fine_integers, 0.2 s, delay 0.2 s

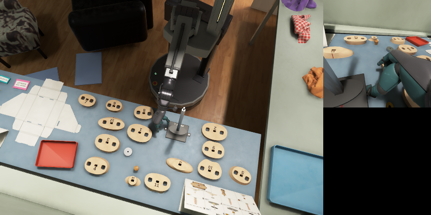R 664 205 821, 16 43 -89, 95 -32 2, 43, tips 15 5 122, 15 90 122, 6 36 87, -8 31 78, -19 32 71. Base. Camera 976 385 2178, -29 -18 -94, -52 85 0
66430,20539,82100,-22844,-16527,-5758,4279,1508,513,12244,1500,8957,12212,613,3628,8666,-816,3112,7803,-1860,3225,7054,0,0,0

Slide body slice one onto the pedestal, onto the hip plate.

68514,17545,81684,-25516,-13022,-6653,4979,1455,19,12173,1517,9378,12140,671,3652,8655,-801,3105,7797,-1836,3248,7105,-8,6,0
